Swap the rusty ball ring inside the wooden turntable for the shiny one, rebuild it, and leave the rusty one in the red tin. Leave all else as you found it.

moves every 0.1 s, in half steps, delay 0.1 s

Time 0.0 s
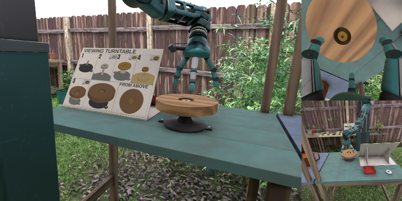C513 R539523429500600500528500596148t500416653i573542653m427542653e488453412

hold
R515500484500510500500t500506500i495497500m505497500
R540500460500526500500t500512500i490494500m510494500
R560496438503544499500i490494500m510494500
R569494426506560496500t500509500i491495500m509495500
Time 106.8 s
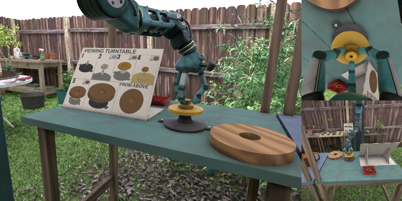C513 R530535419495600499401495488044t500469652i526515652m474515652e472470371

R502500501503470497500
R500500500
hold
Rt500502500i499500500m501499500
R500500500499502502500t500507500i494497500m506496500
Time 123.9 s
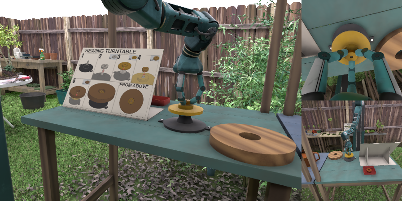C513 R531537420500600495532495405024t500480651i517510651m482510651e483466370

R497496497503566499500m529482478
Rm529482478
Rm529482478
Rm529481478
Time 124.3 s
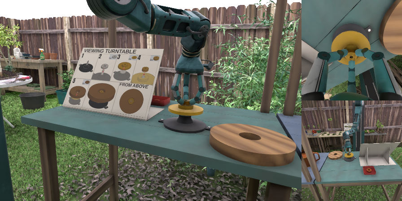C513 R531536419498600496494496400024t500480651i517510651m482510651e477469366

R496496498501504498500m529481478
R496498498501514498500m529481478
R496498498503522497500m529481478
R496498498503530497500m529481478
R497498501503532497500i474485483m528482479
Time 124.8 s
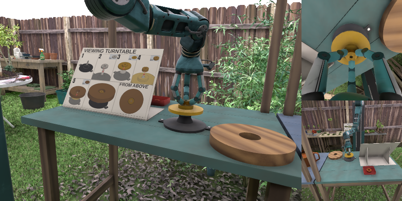C513 R531536419498600497487497401024t500479651i517510651m483510651e476470365

R499498502501522498500m526483481
Rm525483481
Ri475485483m525483482
Ri475485483m525483482
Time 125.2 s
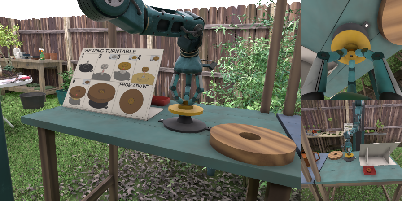C513 R530536419498600498473498404023t500478652i517510651m484509650e474471364

Rt500520490i480488488m519486487
Rt500507498i493496497m507495497
R501496503t500499500i501500500m499500500
Rt500499500
R502492501t500498499i501500499m499501499
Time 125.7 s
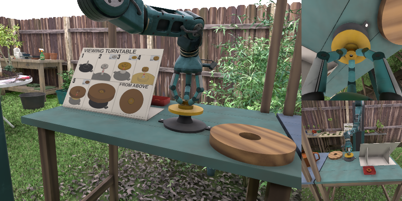C513 R530536419498600498473498404027t500476652i519511652m483510651e474471364

R503476497501502498500t500498499i501500499m499501499
R508462490t500494500i505503500m494503500
R516470470503502499500t500489501i511507501m488507501
R527488450505504498500t500484501i516509502m484509502
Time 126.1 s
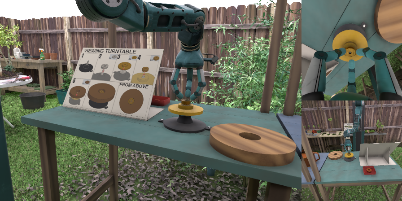C513 R532530416499600499471499404038t500470652i523513651m477513651e473471363

R538498429507506499500t500482500i517510501m482510501
R545502415510506497500t500481500i518510500m482510501
R548510407510506497500t500482500i517510500m482510500
R548520407508508497500t500482500i517510500m482510500
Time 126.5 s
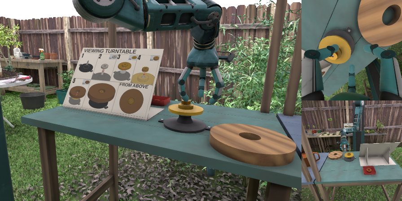C513 R541531399501600506467506406085t500448652i543525652m457525653e472472356

R549528410508508497500t500484500i516509500m484509500
R549532412508506497500
R546534413508506497500
R546534413508508497500
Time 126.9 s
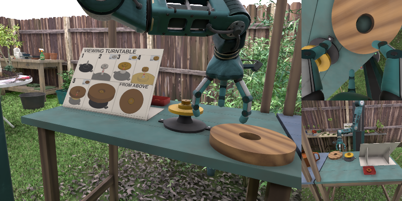C513 R550537380504599512463513408118t500432653i558534653m442534653e477472350

R544530419506508496500
R538526427506506496500
R530524443504504495500
R521520459503504497500
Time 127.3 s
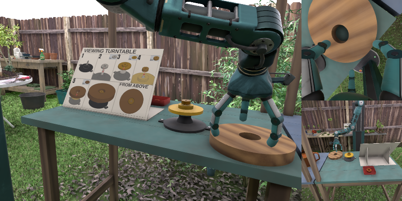C513 R558543366507598517459518411119t500432653i559534653m441534653e483469346

R511512479
hold
R500500500
hold
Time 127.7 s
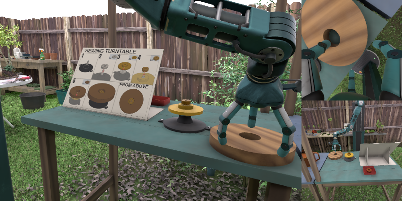C513 R560545362508598518458520411119t500432653i559534653m441534653e487467343

R500500500t500504500i498499500m502499500
R502504501t500507500i496498500m504498500
R504510502t500506500
R503518503t500503500i496498500m504498500
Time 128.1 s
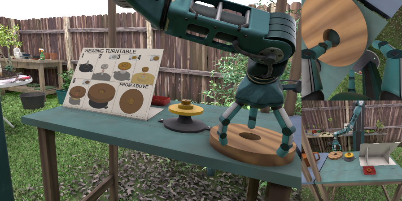C513 R560546362508598518458519411111t500437653i556532652m444532653e488467343

R503524503i496498500m504498500
R502526501i496498500m504498500
R500528500t500502500
R500524500t500499500m501500500
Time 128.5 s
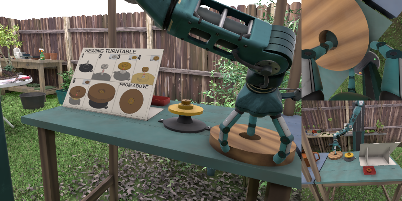C513 R561551362508598518458519411105t500438653i553530652m448530653e491465343

R498516499t500507500i490494500m510494500
R500506500t500501500i499500500m501500500
Rt500508500i491495500m509495500
Rt500499500i504503500m496503500
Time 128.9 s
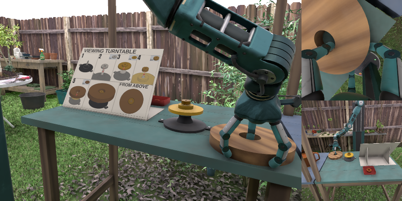C513 R561554362508598518458519411095t500442653i548527653m453527653e494464342

hold
Rt500499500i498499500m499500500
Rt500505500i496498500m500500499
Ri496498500m500500499
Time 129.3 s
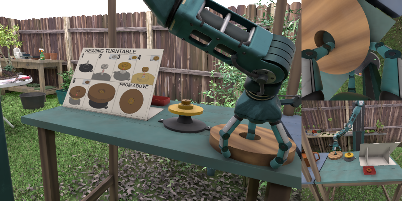C513 R561554362508598518458519411097t500442653i548528653m451528653e494464342

Rt500505500i496498500m499501500
Rt500499500i496498500
Rt500509499i489493498m513493499
Rt500519497i477487495m526485496
Rt500528494i468482490m534480491
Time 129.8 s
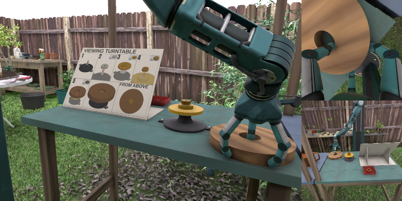C513 R561554362508598518458519411088t500446652i544525652m455526652e494464342

Rt500528495i470482491m529483493
Ri472483492m527484493
R499494502t500527495i473484492m525485493
R494472509i474483492m525484493
R487444516i474483492m525484493
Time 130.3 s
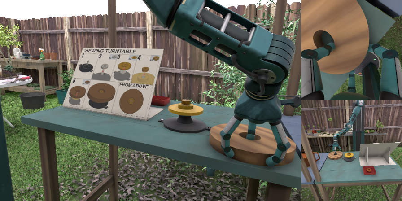C513 R560554362507598517458519411083t500445652i541523652m458524652e494464343

R476418527501498498500t500528495i475483492m524484493
R462404536i475482492m524484493
R450408549503498499500i475482492m524483493
R444422557503498499500i475482492m524483493
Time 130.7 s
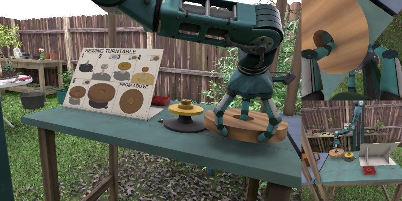C513 R554536369507598516459518411083t500445652i541523652m458524652e476472347

R436446567503496499500i476481492m524483493
R431466575i476481492m523483493
R425484579i476481492m523482493
R425492579504498500500i476480492m523482493
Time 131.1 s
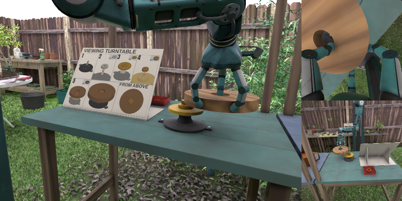C513 R542527382507599516460517410083t500445652i541523652m458524652e465474349

R430496571504496500500i477480492m523482493
R441498560i477479492m523481493
R456504545i477479492m522481493
R468508530503498499500i477479492m522481493
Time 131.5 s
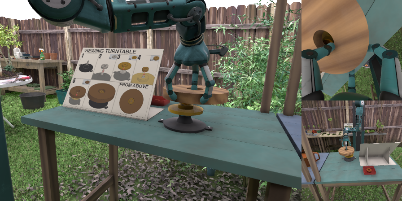C513 R528527398507598516462517409083t500445652i541523652m458524652e456476349

R483506515i478479492m522481493
Ri478479492m522481493
Ri478479492m521481493
R500496500505500498500i478478492m521481493
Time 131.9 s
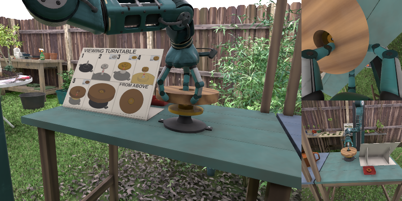C513 R524529402507599516463517409083t500445652i541523652m458524652e453476349

R500496500i478478493m521481494
Ri479478493m520481494
R501498498504500500500i479478493m520480494
R499512497i479478493m520480494
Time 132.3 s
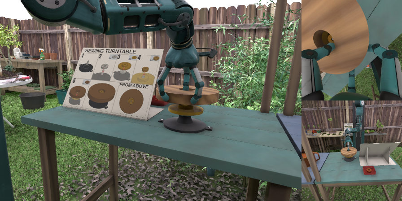C513 R524529402507598517463518409083t500445652i541523652m458524652e453476348

R499526497i479478493m520480494
R497528497i479477493m519480494
R499520497i480477493m519480494
R500512496i480477493m519480494
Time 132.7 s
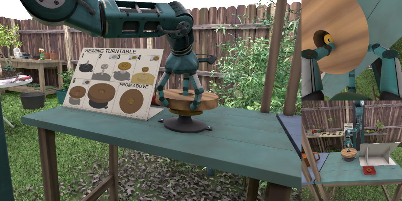C513 R524534401507598518463519409083t500445652i541523652m458524652e453476348

R498508495i480477493m518480494
R497508497i480477493m518480494
R497510497i480477493m518480494
R499506497i481477493m518480494
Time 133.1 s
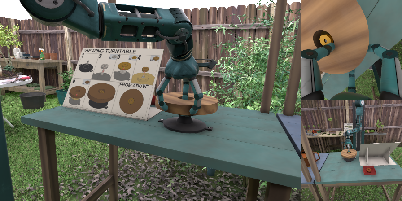C513 R523537401507598518463519409083t500445652i541523652m458524652e453476348

Ri481477493m517480494
Ri481476493m517480494
Ri481476493m517480495
R500500500500500500500t500521497i483486496m513485497
Rt500507499i495494499m504495499
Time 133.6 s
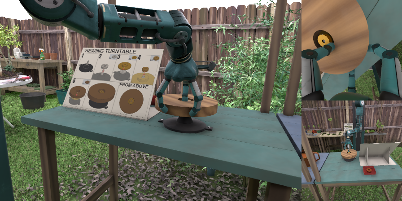C513 R523538401507598518463519409083t500445652i541523652m458524652e453476348

R500498500t500499500i501500500m499500500
R500496500t500499500i501501500
R500494500t500499500i502501500m499501500
R498492499t500498500i502501500m498501500
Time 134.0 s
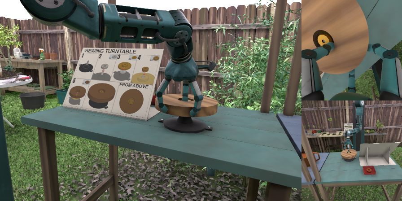C513 R523538401507598517463519409087t500443652i542524652m457525652e453476348

R498490499t500496500i505503500m495503500
R500492504t500496500i507504500m493504500
R504494512t500498500m495503500
R506496513t500502500
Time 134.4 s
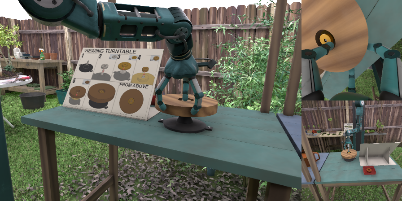C513 R523536401507598518463519409096t500439652i546527652m453527652e453476348

R503494508t500504500
R499478497i500500501m500500501
R496460490501500498500
R492446482m501499501
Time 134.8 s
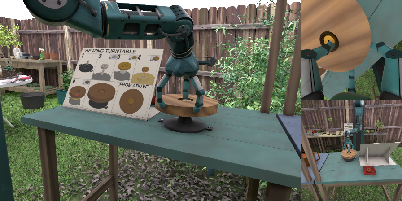C513 R524532402507598518463519409099t500442652i550529652m449529652e453476348

R490440477
R490430472
R489428469
R490436472
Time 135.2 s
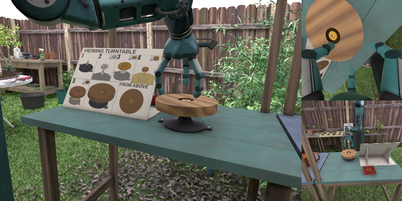C513 R522520398508598518463520409098t500443652i550529653m450529653e450476347

R492450477
R496474488
R497492497
hold
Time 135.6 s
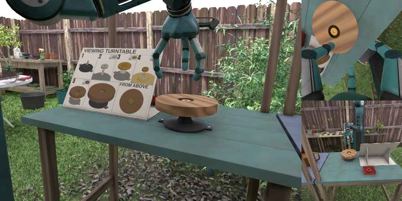C513 R520510393508598518463520409098t500443652i550529653m450529653e449476347

hold
hold
hold
hold
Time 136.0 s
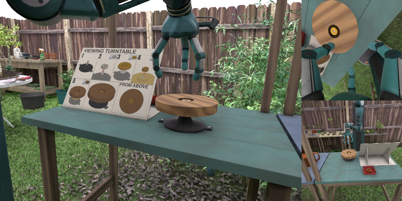C513 R520510393507598518463520409098t500443652i550529653m450529653e449476347

hold
hold
hold
hold
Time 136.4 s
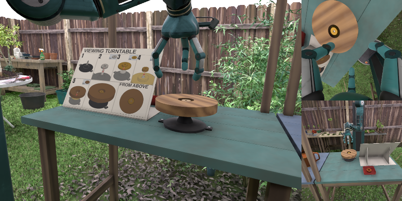C513 R520510393507598518463520409098t500443652i550529653m450529653e449476347

done
